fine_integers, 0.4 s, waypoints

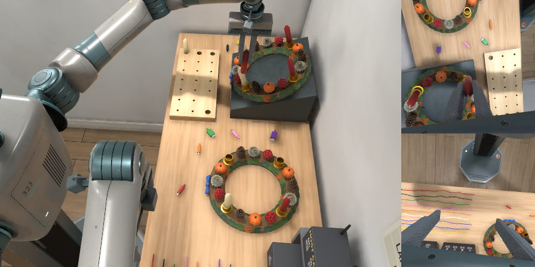R 412 -101 377, 0 0 -100, 0 100 0, 128. L 598 537 290, 0 1 -100, -100 -7 0, 19. Base. Camera 578 -341 1091, -9 57 -82, 99 14 -1
41247,-10113,37746,14,-31395,34,12800,59816,53683,28990,-22957,21417,102,1918,0,0,0

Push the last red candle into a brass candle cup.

41256,-10103,37760,13,-31388,9,12800,69206,39851,27673,-22468,21992,38,7,-16,19,2
